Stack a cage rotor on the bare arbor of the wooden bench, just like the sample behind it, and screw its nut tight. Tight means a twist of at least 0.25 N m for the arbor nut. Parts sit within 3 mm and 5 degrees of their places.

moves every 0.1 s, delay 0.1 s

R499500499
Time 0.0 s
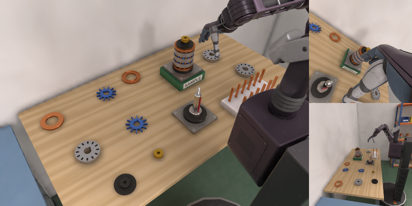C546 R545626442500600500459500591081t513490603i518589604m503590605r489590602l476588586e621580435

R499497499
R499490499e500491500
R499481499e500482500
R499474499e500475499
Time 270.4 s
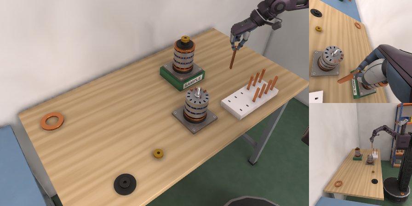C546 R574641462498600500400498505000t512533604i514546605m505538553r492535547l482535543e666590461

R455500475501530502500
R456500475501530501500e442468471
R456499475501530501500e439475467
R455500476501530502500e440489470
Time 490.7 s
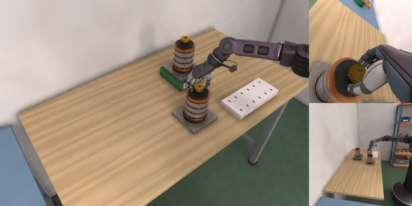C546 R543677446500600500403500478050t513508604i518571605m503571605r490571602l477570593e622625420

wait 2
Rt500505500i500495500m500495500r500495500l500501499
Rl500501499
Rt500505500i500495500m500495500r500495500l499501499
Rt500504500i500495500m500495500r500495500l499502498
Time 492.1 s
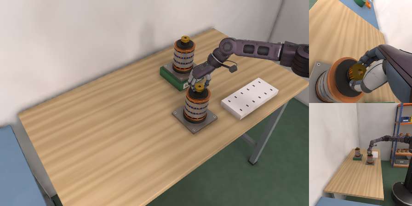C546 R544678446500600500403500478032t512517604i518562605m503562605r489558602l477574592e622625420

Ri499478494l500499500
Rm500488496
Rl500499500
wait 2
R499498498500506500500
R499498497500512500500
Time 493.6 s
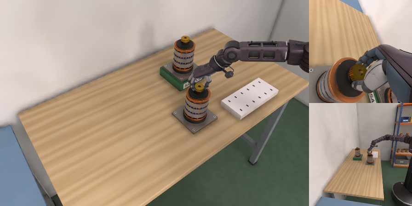C546 R544677446500600500401500515031t507517604i519561605m503562605r489556602l477569592e628622421

R499498499500506500500t514537484l500499500e498495499
R499498499500506500500
R499498499500506500500
R499498498500506500500t515537484
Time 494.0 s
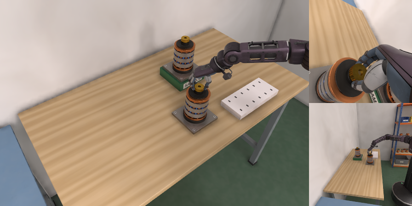C546 R544677446500600500403500524032t508517604i520561605m503562605r489556602l477568592e629620421

R499498499501506500500
R499498500501506500500t507536485
R499498500500506500500
R499498500500506500500
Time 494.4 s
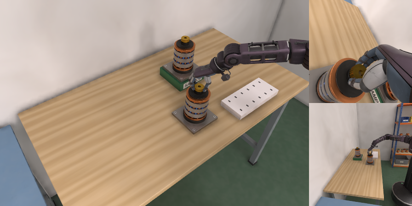C546 R543677445500600500405500531031t516518604i519560605m503562605r489556602l477568592e629620421

R500498500500506500500
R500498500500507500500
R500498501500507500500
R500498500501506500500
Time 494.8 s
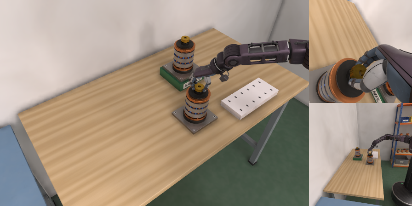C546 R543677445500600500407500537031t515518604i519560605m503562605r489556602l477568592e629619421

R500498500501506500500t506536485
R500498501500507500500
R500498501500507500500m501486495r501495498
R500498501500507500500
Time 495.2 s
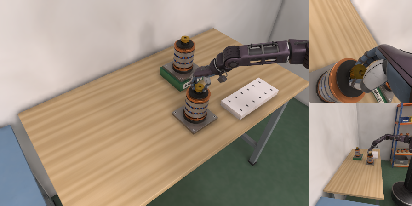C546 R543677445500600500410500544031t514518604i519559605m503563606r489556602l477568592e628619421

R500498501501506500500
R500498501501506500500
R500499499500500500500
hold
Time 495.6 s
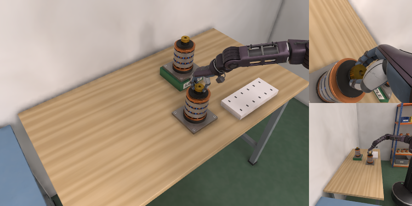C546 R543677445500600500413500549031t513517604i520559605m504563605r490555602l477568592e628619421

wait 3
Rt507533488i497482494m500487496r500498500
Rt503516496i498492498m500494498r500499500
Rt500499500i500501500m500501500r500501500
Rt500498500i501503500m500503500r500503500l500503500
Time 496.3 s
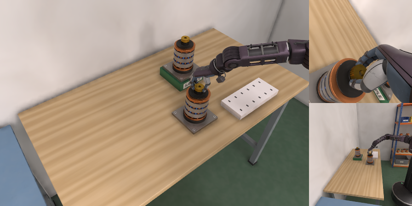C546 R543677445500600500412500548031t513517604i519559605m504563605r489555602l477568592e628619421

Rt501496500i501504500m500504500r500505500l500505500
Rt501488499i500512500m500512500r500512500l500511498
Ri499510500m500508500r500512500l500507499
Rt499495500i498506500m499503500r500510500l500501500
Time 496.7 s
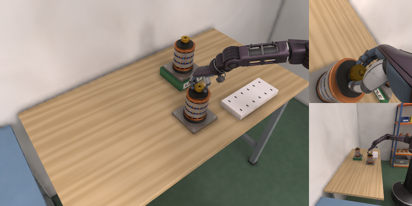C546 R543677445500600500412500548043t513511604i520565605m504569606r489561602l477575592e628619421

Rt499501501m499498500
Rr500503500
Rt500502500
R501499499500491500500
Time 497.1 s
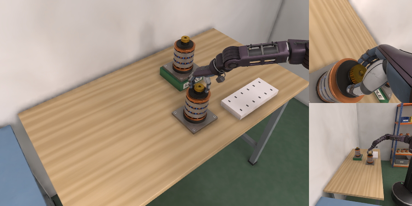C546 R543677445500600500412500548052t512506605i518571605m503572606r489571602l477576591e628619421

R501499499500479500500
R502499500500468500500
R502499500500463500500
R501499500500462500500
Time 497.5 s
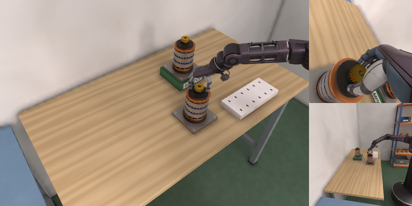C546 R543677445501600500404501526051t513507604i518571605m503571606r489571602l477576592e628620421

R500499499500464501500
R500499499500475501500
R500499498501488501500
hold
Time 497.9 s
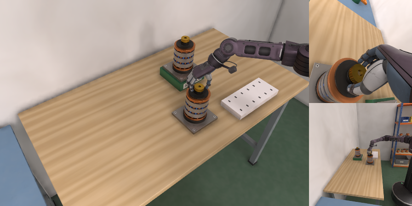C546 R543677446500600499402500482051t513507604i518571605m503571606r489571602l477576592e623625420

hold
R501499499500500500500
hold
hold
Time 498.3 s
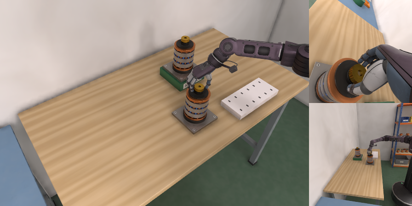C546 R544677446500600500402500479051t513507604i518571605m503571606r489571602l477576592e623625420

Rt500505500i499495500m500495500r500495500l500495500
hold
Rt500505500i500495500m500495500r500495500l500496500
Rt500504500i500495500m500494500r500495500l500496500
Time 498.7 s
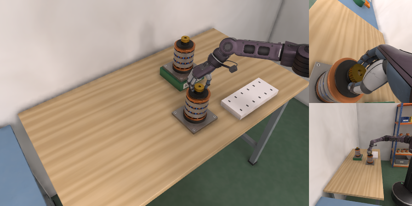C546 R543677446500600500402500479043t513511604i517567605m503567606r489567602l477570592e623625420

Rt500504500i500495500m500494500r500495500l500495500
Rt500504500i500495500m500494500r500495500
Rt500501500i500494500m500499499r500495500l500496500
Rt500508499i500495499m500497499r500494500l500492500
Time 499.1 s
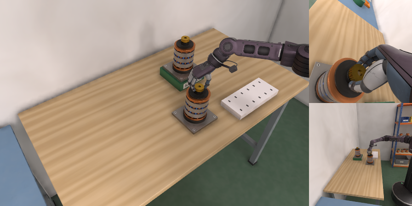C546 R543677446500600500402500479036t513514605i518562606m503562606r489561602l477566592e623625420

Rt502523494i500489497m500493497
Rt503532489i499484495m500490497
Rt502526493i499487497m500492498
Rt502526492i499485496m501490497r500498500l500498500
Rt502528491i500483496m501489497
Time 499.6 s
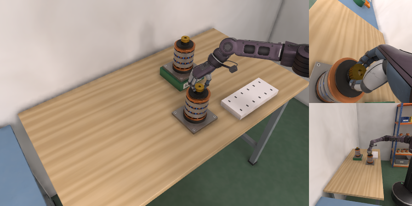C546 R544677446500600500402500479032t513517604i518561605m503562605r489555602l476557592e623625420

Rt502526492i500485496m501490497
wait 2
R500499499500505499500
R500499499500511499500
R500499499500514500500
R500499499501515500500t503528491i498485496m500489497
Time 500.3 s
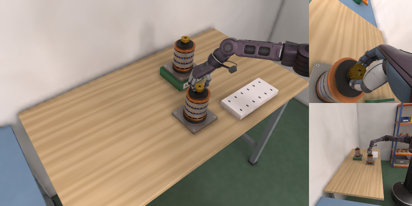C546 R544677446501600500401501485032t512517604i519561605m504562605r489554602l476556592e624624420

R500499499501516500500t505531489i498483495m500488496e508492502
R500499500500516500500t507534487i498481495m500486496
R500499501500516500500t510536485i498480494m500485495
R500499501500516500500t512536485i498481494r500495499
